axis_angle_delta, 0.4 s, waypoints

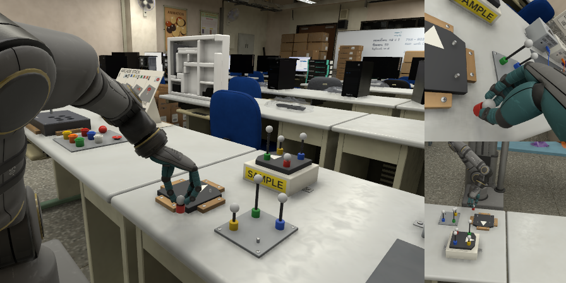R 361 -6 54, 0 0 -100, 77 -63 0, 13, tips 13 26 105, 18 52 106, 3 52 106. Base. Camera 34 -434 326, 67 69 -28, 72 -69 2

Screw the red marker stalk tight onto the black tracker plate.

position: 1.5 3.5 3.0; rotation: 0.01 -0.01 1.00 47.5; gripper: 0.0; thumb: 0.0 0.5 -0.1; index: 0.0 -0.3 0.0; middle: 0.0 -0.2 -0.1
base: 0.0 0.0 0.0
